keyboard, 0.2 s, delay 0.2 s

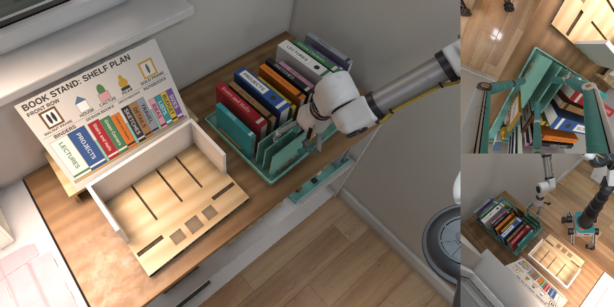R 186 846 560, -17 97 20, -63 -26 73, 63, tips 0 -36 200, 34 20 200, -34 20 200. Base. Camera 1007, 0 85 52, 100 0 0

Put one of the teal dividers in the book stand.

> x14 thumb 0 11 -1
